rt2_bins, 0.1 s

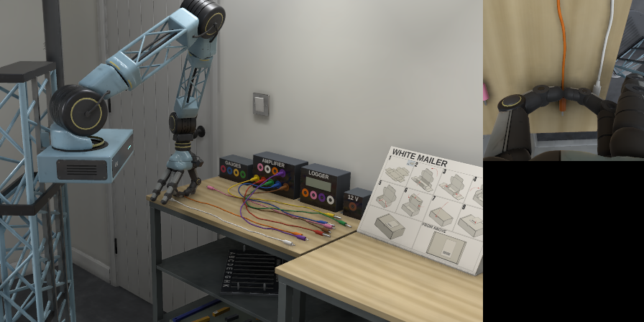R 314 459 6, 1 -9 -100, -71 -71 6, 0, tips 0 -13 158, 30 116 165, 0 9 160, -30 118 163. Base. Camera 548 -1797 757, -1 97 -26, 100 1 1

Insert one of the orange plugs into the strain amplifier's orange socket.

0 127 127 133 123 123 128 255 128 128 128 128 128 128 128 128 128 128 126 130 128 128 128
